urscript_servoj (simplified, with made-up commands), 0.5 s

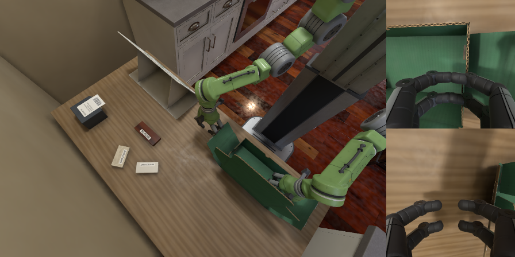R joints 19 -16 56 57 52 -123 -64, 458 -284 880, 1 17 -99, 1 99 17, 23, tips 19 -20 130, 18 19 130, -18 19 130, -18 -20 130. L joints -8 -18 58 54 47 -111 -48, 466 93 864, 1 -19 -98, 4 98 -19, 0, tips 18 5 129, 18 -4 129, -18 -6 130, -18 4 129. Torso joints 810. Base. Camera 767 -116 1625, -31 -27 -91, -69 73 2
right: servoj([0.3285, -0.2853, 0.9820, 0.9876, 0.9066, -2.1381, -1.1232])
right: rq_move(209)
right: set_thumb([0.019, -0.020, 0.130])
right: set_index([0.018, 0.019, 0.130])
right: set_middle([-0.018, 0.019, 0.130])
right: set_ring([-0.018, -0.020, 0.130])
left: servoj([-0.1453, -0.3222, 1.0106, 0.9369, 0.8135, -1.9367, -0.8333])
left: rq_move(255)
left: set_thumb([0.018, 0.005, 0.129])
left: set_index([0.018, -0.004, 0.129])
left: set_middle([-0.018, -0.006, 0.130])
left: set_ring([-0.018, 0.004, 0.129])
set_torso([0.810])
set_base([0.000, 0.000, 0.0000])

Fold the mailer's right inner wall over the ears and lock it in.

right: servoj([0.1540, -0.3866, 1.1168, 1.0150, 0.9541, -2.2017, -0.8995])
right: rq_move(207)
right: set_index([0.018, 0.020, 0.131])
right: set_middle([-0.018, 0.020, 0.130])
left: servoj([-0.1404, -0.3073, 0.9945, 0.9213, 0.8184, -1.9277, -0.8462])
left: set_thumb([0.018, -0.010, 0.117])
left: set_index([0.018, 0.020, 0.110])
left: set_middle([-0.018, 0.021, 0.109])
left: set_ring([-0.018, -0.022, 0.109])
set_base([0.000, 0.000, 0.0004])
